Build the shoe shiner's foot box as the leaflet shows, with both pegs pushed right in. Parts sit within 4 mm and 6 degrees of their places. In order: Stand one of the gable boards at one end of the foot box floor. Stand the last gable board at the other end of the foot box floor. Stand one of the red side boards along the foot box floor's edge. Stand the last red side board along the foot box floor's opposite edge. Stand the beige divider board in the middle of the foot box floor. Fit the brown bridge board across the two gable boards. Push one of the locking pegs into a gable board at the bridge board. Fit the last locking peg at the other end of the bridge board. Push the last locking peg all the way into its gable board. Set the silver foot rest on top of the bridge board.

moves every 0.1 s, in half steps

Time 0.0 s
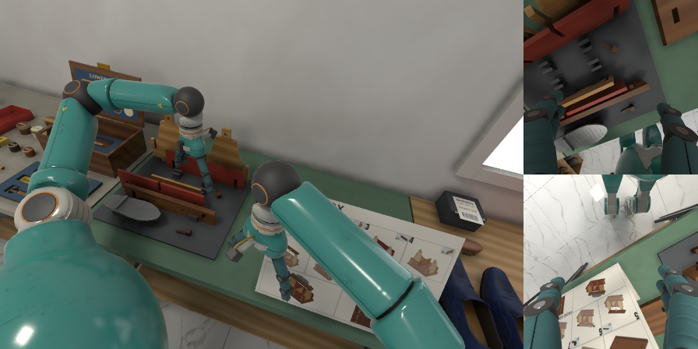C542 R508625321500600500431500572126t500425646i512574647m488574647e552581262 L460637400500600500569500428126t500575645i512426647m488426647e390592416

hold
R500494500e504504505 L500494500
R500482500e508508514 L500482500e506506507
R499468498e509502518 L499468498e509504510
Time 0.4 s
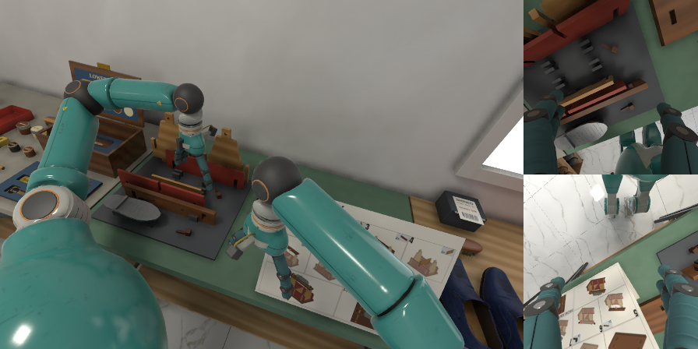C542 R508622321500600500431500572126t500425646i512574647m488574647e553582264 L460634400500600500569500428126t500575645i512426647m488426647e390593417

R498456501501500498500e507492519 L500456500499500498500e508494508
R498446501e503484520 L500444500e509484504
R499450498e501480512 L498450499e509478502
R500454500e498474507 L499454498502500499500e506472500
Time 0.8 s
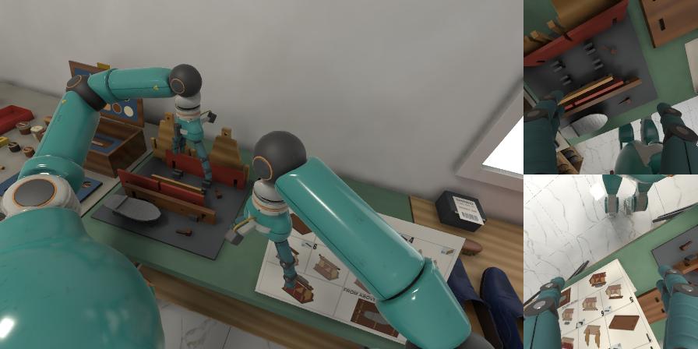C542 R507611321501600501431500572126t500425646i512574647m488574647e554579267 L460623400501600500569500428126t500575645i512426647m488426647e392590418

R500460500e497472503 L500460500e503470497
R498466501e496474501 L500466500e502472499
R499464498e496472501 L500464500e503472497
R500456500502500499500e494468500 L500456500e503468495
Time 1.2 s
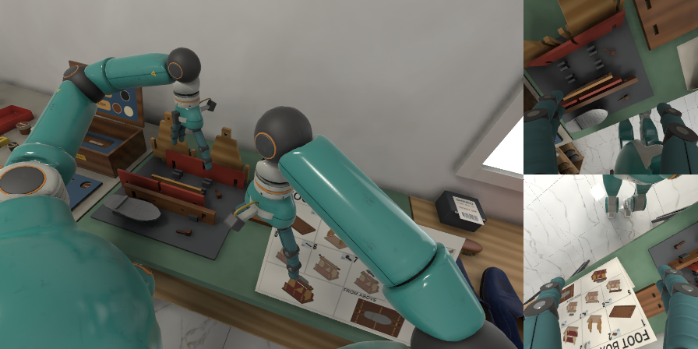C542 R507602321501600501431500572126t500425646i512574647m488574647e553573268 L460614400501600501569500427126t500575645i512426647m488426647e392583417

R500460500e494470500 L500460500e503470495
R500466500e493474498 L500468500e502474493
R502476501498500501500e493480498 L500478500499500502500e502480493
R503494503e496496501 L502496501497500503500e505496495
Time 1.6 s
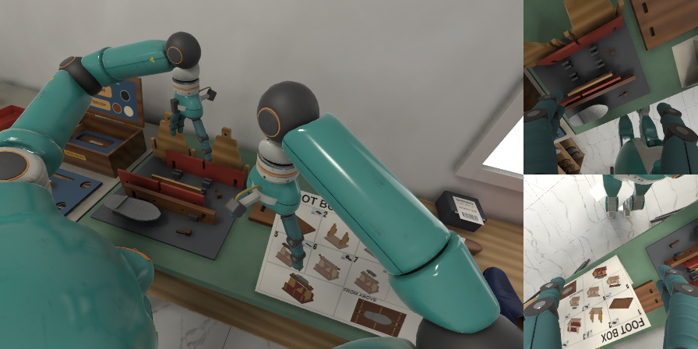C542 R507595321501600501431500572126t500425646i512574647m488574647e551567267 L460607400500600500569500428126t500575645i512426647m488426647e393577416

R503504503499500502500e499508504 L502506501e504508499
hold
hold
hold
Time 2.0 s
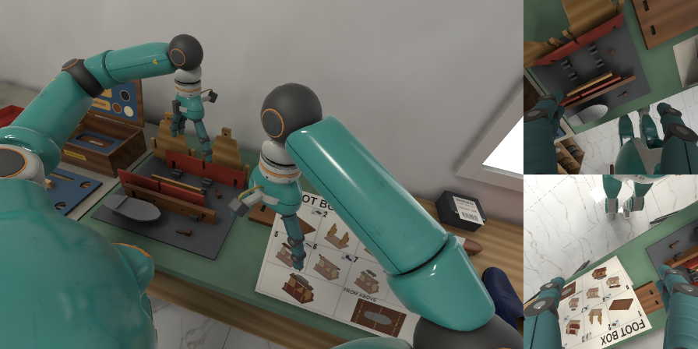C542 R508596321500600500431500572126t500425646i512574647m488574647e552568268 L460608400499600500569500427126t500575645i512426647m488426647e394579416

hold
L500498500 B500500503
B502500512
B504500525
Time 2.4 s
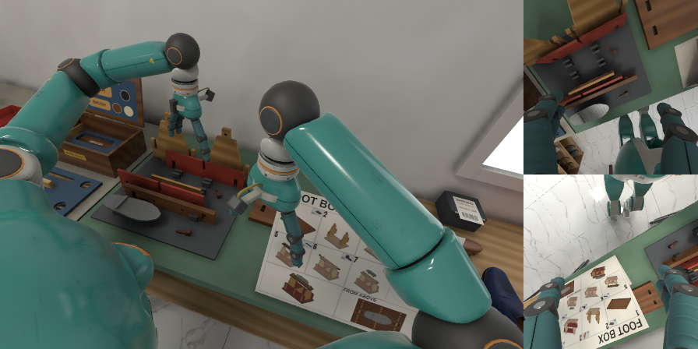C542 R507596323500600500429500571126t500425646i512574647m488574647e552568270 L458608401500600500571500429126t500575645i512426647m488426647e392578416

B505501538
B507501548
B508501557
B509501565
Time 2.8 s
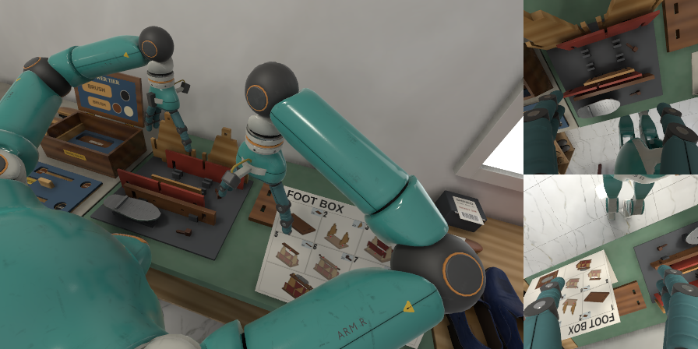C542 R502596339500600500419500559126t500425646i512574647m488574647e554568290 L441608408500600500581500441126t500575645i512426647m488426647e375578412

B510501571
B510501574
B510501576
B511502576
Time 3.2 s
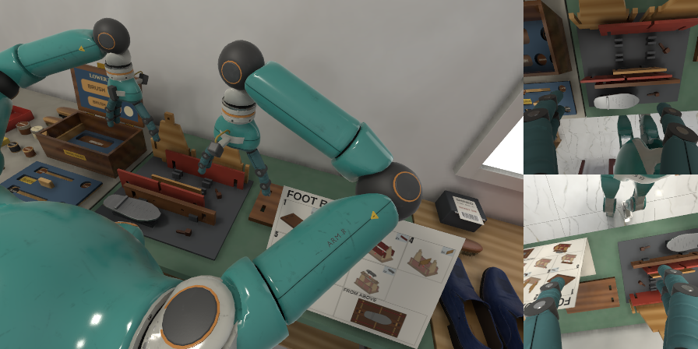C542 R490596358500600500408500539126t500425646i512574647m488574647e552568322 L415608412500600500592500461126t500575645i512426647m488426647e350578402

B511502574
B510501569
B508501562
B507501553
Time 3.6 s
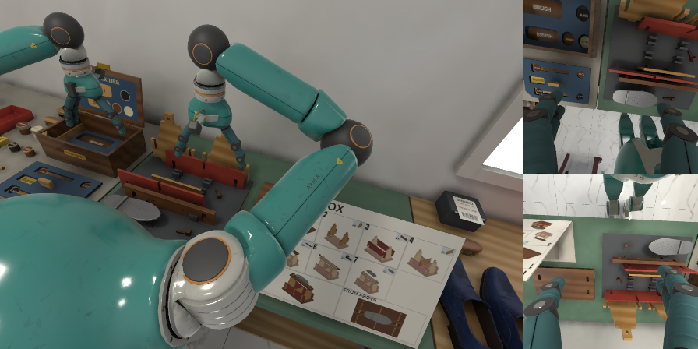C542 R475596374500600500402500519126t500425646i512574647m488574647e543568352 L391608411500600500598500480126t500575645i512426647m488426647e329578387

B506501544
R500500500 B505500534
B503500521
B501500509
